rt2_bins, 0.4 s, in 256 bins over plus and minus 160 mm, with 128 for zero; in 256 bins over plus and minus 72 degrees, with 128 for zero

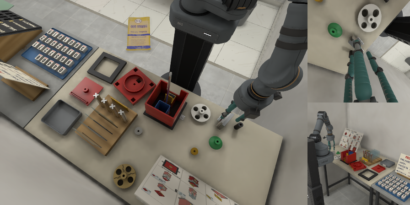R 385 345 99, 0 0 -100, -21 -98 0, 56. Base. Camera 755 191 754, -35 -21 -91, -50 86 -1

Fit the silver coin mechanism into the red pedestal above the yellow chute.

0 128 127 126 128 128 127 144 128 128 128
